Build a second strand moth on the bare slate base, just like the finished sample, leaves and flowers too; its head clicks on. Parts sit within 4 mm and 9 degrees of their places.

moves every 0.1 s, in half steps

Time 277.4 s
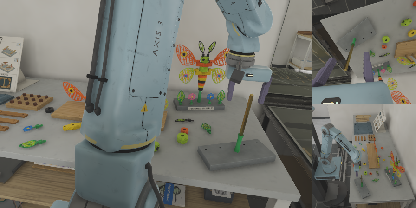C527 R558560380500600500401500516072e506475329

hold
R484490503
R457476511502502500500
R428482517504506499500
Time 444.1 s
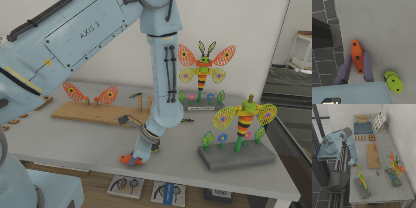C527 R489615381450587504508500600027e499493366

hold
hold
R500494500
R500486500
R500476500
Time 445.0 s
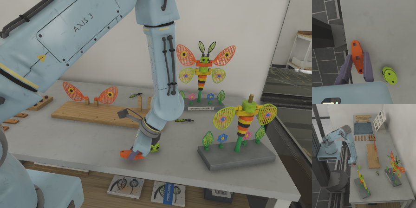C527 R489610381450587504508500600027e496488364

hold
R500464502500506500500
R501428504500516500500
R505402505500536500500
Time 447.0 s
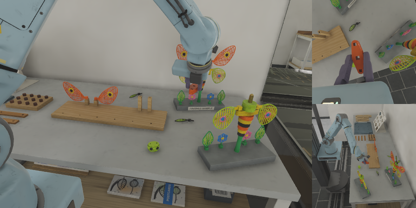C527 R543562405519587545590503456027e471469362

R578472472500562498500
R580472461500562498500
R580472453500562498500
R585470448500562498500e510534537
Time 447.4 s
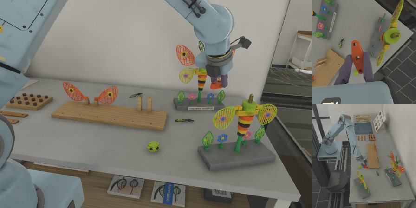C527 R560556397538587531560503420027e470474370

R587474445500560500500
R579492449500550500500
R561508461500538498500
R534510477500520498500
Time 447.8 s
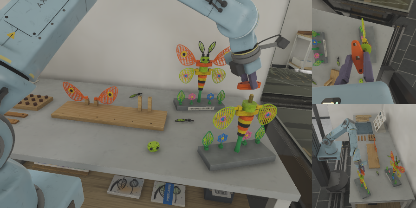C527 R577553386547587515526503403027e476483377

hold
hold
R498500500500500500500
hold
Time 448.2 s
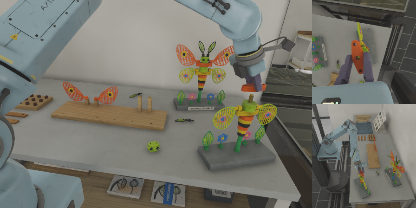C527 R578554385548587514523503403027e477484377

R500502500
R500506500498500500500
R500512500
R498516500
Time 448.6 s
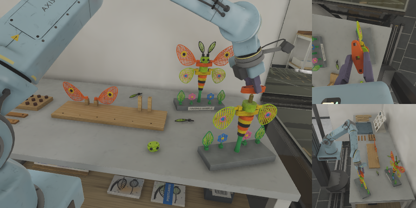C527 R578556385547587513523502403027e477485378

R500518498
R500522500
R500524500
R500526502
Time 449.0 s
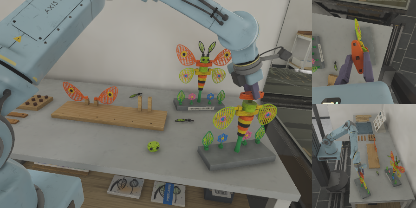C527 R578560385548587513523502403027e478487379

R500522500
R498516500
R498508500
hold
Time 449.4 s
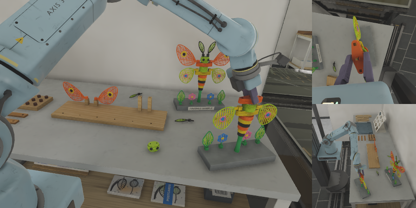C527 R578563385548587513523502403027e479488379

hold
hold
R500500502500500500506
hold
hold
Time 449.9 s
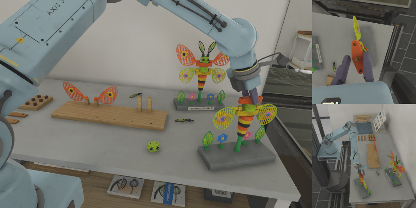C527 R578563385548587513523502403033e479488379

hold
R500498500
R498496498
R495488495
R489478494
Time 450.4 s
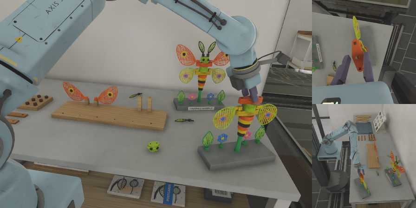C527 R577561384548587513523502403033e478487379

R484470493
R480462494
R482468493
R491484498
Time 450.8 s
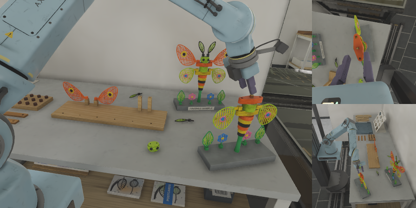C527 R573555383548587513523502403033e473482377

hold
hold
hold
R484490501500500502500
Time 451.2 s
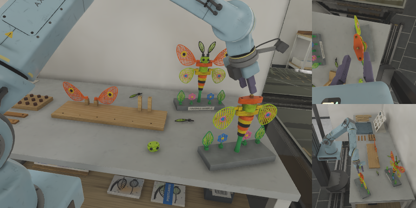C527 R573555383548587513523502403033e473482377

R464484503499500504500
R436504507498500509500
R414534510497500513505
R400556511495502517500
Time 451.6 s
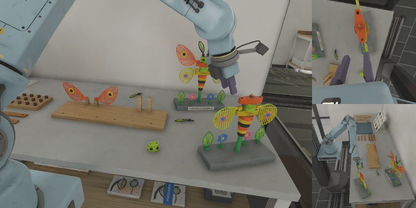C527 R561556384542590512523502403034e465478378

R396564509494502522500
R394568510493500524500
R396566509495500524500
R392568510495502524500
